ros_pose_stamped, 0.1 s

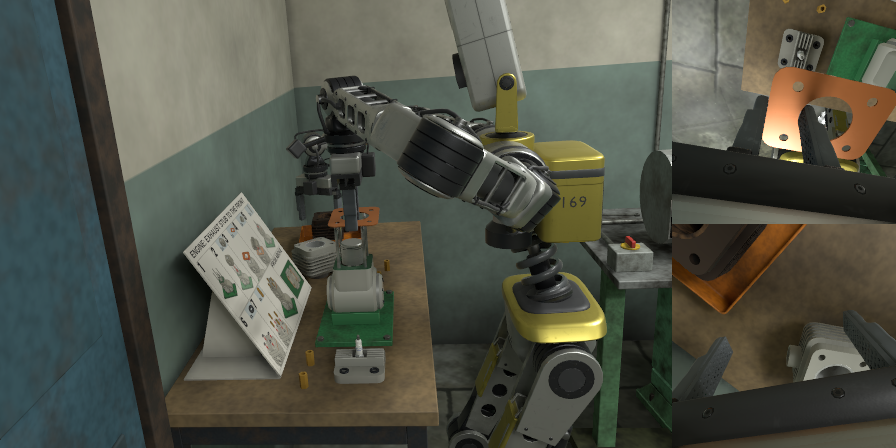R 482 -430 128, 0 -1 -100, -90 43 0, 110. L 330 208 311, 0 0 -100, -1 -100 0, 31. Base. Camera 234 1195 616, 12 -95 -30, -99 -10 -8
right_pose: {position: {x: 0.4821, y: -0.4296, z: 0.1279}, orientation: {x: 0.534, y: -0.845, z: 0.003, w: 0.001}}
right_gripper: {position: 0.1099}
left_pose: {position: {x: 0.3295, y: 0.2076, z: 0.3115}, orientation: {x: -1.000, y: 0.004, z: 0.001, w: 0.001}}
left_gripper: {position: 0.0314}
base: {forward: 0.0000, left: 0.0000, turn_left: 0.000}

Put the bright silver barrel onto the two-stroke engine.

right_pose: {position: {x: 0.4823, y: -0.3731, z: 0.1270}, orientation: {x: 0.446, y: -0.895, z: -0.002, w: 0.000}}
left_pose: {position: {x: 0.3295, y: 0.2075, z: 0.3123}, orientation: {x: -1.000, y: 0.004, z: 0.001, w: 0.000}}
left_gripper: {position: 0.0255}
base: {forward: -0.0001, left: 0.0000, turn_left: 0.000}
